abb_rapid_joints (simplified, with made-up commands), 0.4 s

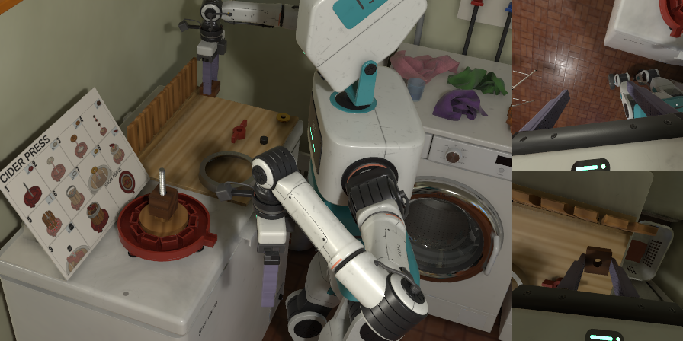R joints 96 88 -94 82 -90 91 12, 380 -601 105, 1 -1 -100, -31 -95 0, 51. L joints 153 82 -117 130 -60 111 -128, 270 340 259, 0 0 -100, 0 -100 0, 128. Torso joints 378. Base. Camera 377 1271 1243, -6 -78 -62, -100 5 5
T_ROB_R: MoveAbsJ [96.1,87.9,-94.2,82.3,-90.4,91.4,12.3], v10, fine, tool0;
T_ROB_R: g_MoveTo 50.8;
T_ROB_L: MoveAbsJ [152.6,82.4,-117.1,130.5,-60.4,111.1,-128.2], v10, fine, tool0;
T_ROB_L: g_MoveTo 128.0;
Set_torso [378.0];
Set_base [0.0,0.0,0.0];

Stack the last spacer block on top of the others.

T_ROB_R: MoveAbsJ [97.0,83.8,-89.6,95.5,-88.6,97.2,14.0], v300, fine, tool0;
T_ROB_R: g_MoveTo 41.0;
